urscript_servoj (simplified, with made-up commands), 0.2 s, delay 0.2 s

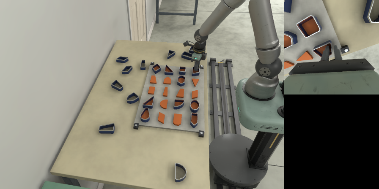R joints 27 20 -1 131 1 30 -9, 370 -175 35, 0 0 -100, -33 -95 0, 15. Torso joints 507. Base. Camera 441 1004 915, 17 -70 -69, -98 -19 -5
servoj([0.4713, 0.3427, -0.0176, 2.2812, 0.0099, 0.5202, -0.1639])
rq_move(219)
set_torso([0.507])
set_base([0.000, 0.000, 0.0000])

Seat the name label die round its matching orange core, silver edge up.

servoj([0.4926, 0.2821, -0.0259, 2.2308, 0.0067, 0.6331, -0.1951])
